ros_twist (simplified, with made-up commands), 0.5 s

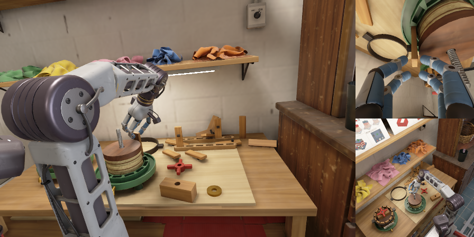R 687 50 178, 27 49 -83, -87 49 1, 23, tips 18 -21 147, 18 19 146, -18 16 146, -18 -16 146. Base. Camera -54 -240 458, 94 14 -31, 11 -99 -11

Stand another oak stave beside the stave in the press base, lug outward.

twist: {linear: {x: 0.000, y: 0.000, z: 0.024}, angular: {x: 0.00, y: 0.00, z: 0.00}}
gripper: {position: 0.022}
thumb: {thumb_x: 0.001, thumb_y: 0.002, thumb_z: 0.000}
index: {index_x: 0.000, index_y: 0.000, index_z: 0.000}
middle: {middle_x: 0.000, middle_y: 0.002, middle_z: 0.002}
ring: {ring_x: 0.000, ring_y: -0.002, ring_z: 0.000}
cmd_vel: {linear: {x: 0.000, y: 0.000}, angular: {z: 0.000}}
